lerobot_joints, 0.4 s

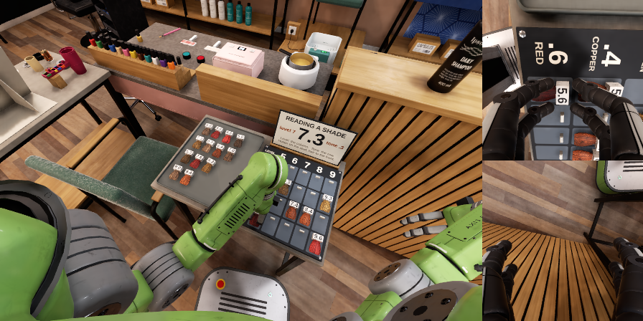R joints 48 -17 80 50 117 151 -21, 357 -504 75, 0 0 -100, 0 100 0, 126, tips 18 -74 147, 18 74 147, -18 74 147, -18 -74 147. L joints -37 -37 79 71 122 146 -37, 348 -3 33, 0 -1 -100, 97 -25 0, 22, tips 19 19 146, 18 -19 147, -18 -19 146, -18 19 146. Torso joints 653. Base. Head 10 56. Camera 101 11 688, 54 10 -83, 18 -98 0
{"right_j1.pos": 48.0, "right_j2.pos": -16.6, "right_j3.pos": 80.4, "right_j4.pos": 50.2, "right_j5.pos": 117.2, "right_j6.pos": 151.2, "right_j7.pos": -20.8, "right_grip.pos": 100, "right_thumb_x.pos": 18.5, "right_thumb_y.pos": -73.8, "right_thumb_z.pos": 146.7, "right_index_x.pos": 18.4, "right_index_y.pos": 73.6, "right_index_z.pos": 146.7, "right_middle_x.pos": -18.4, "right_middle_y.pos": 73.6, "right_middle_z.pos": 146.7, "right_ring_x.pos": -18.4, "right_ring_y.pos": -73.6, "right_ring_z.pos": 146.7, "left_j1.pos": -36.6, "left_j2.pos": -37.4, "left_j3.pos": 78.8, "left_j4.pos": 70.6, "left_j5.pos": 121.7, "left_j6.pos": 146.1, "left_j7.pos": -36.6, "left_grip.pos": 17, "left_thumb_x.pos": 18.7, "left_thumb_y.pos": 19.1, "left_thumb_z.pos": 146.4, "left_index_x.pos": 18.4, "left_index_y.pos": -18.9, "left_index_z.pos": 146.7, "left_middle_x.pos": -18.4, "left_middle_y.pos": -18.9, "left_middle_z.pos": 146.0, "left_ring_x.pos": -18.4, "left_ring_y.pos": 18.6, "left_ring_z.pos": 146.2, "t1.pos": 653.3, "forward.pos": 0.0, "left.pos": 0.0, "turn_left.pos": 0.0, "pan.pos": 10.4, "tilt.pos": 56.3}

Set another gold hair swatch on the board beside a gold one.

{"right_j1.pos": 48.0, "right_j2.pos": -16.5, "right_j3.pos": 80.3, "right_j4.pos": 50.2, "right_j5.pos": 117.2, "right_j6.pos": 151.2, "right_j7.pos": -20.7, "right_grip.pos": 100, "right_thumb_x.pos": 18.5, "right_thumb_y.pos": -73.8, "right_thumb_z.pos": 146.7, "right_index_x.pos": 18.4, "right_index_y.pos": 73.6, "right_index_z.pos": 146.7, "right_middle_x.pos": -18.4, "right_middle_y.pos": 73.6, "right_middle_z.pos": 146.7, "right_ring_x.pos": -18.4, "right_ring_y.pos": -73.6, "right_ring_z.pos": 146.7, "left_j1.pos": -27.3, "left_j2.pos": -38.4, "left_j3.pos": 86.4, "left_j4.pos": 65.2, "left_j5.pos": 119.5, "left_j6.pos": 148.8, "left_j7.pos": -48.3, "left_grip.pos": 18, "left_thumb_x.pos": 18.7, "left_thumb_y.pos": 19.2, "left_thumb_z.pos": 146.4, "left_index_x.pos": 18.4, "left_index_y.pos": -19.4, "left_index_z.pos": 146.8, "left_middle_x.pos": -18.4, "left_middle_y.pos": -18.8, "left_middle_z.pos": 146.0, "left_ring_x.pos": -18.4, "left_ring_y.pos": 18.8, "left_ring_z.pos": 146.1, "t1.pos": 653.3, "forward.pos": 0.0, "left.pos": -0.1, "turn_left.pos": 0.0, "pan.pos": 10.3, "tilt.pos": 56.3}
